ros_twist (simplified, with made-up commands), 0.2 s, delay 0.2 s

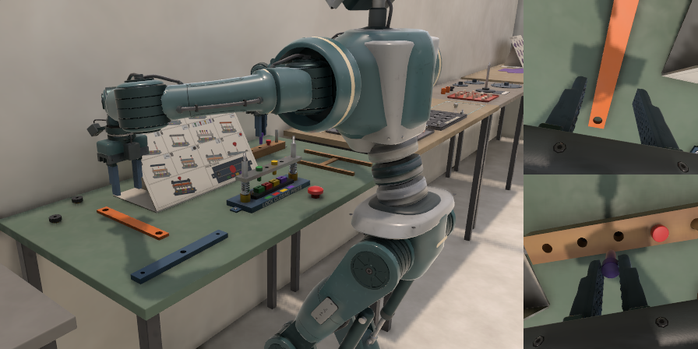R 578 -265 89, 1 0 -100, 6 -100 0, 17. L 467 370 97, -1 0 -100, 0 -100 0, 50. Base. Camera -470 994 502, 60 -73 -33, -77 -64 0

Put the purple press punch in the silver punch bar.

right_twist: {linear: {x: -0.176, y: 0.146, z: 0.049}, angular: {x: 0.02, y: 0.01, z: 0.70}}
right_gripper: {position: 0.000}
left_twist: {linear: {x: 0.000, y: 0.000, z: 0.000}, angular: {x: 0.00, y: 0.00, z: 0.00}}
left_gripper: {position: 0.050}
cmd_vel: {linear: {x: 0.000, y: 0.000}, angular: {z: 0.00}}
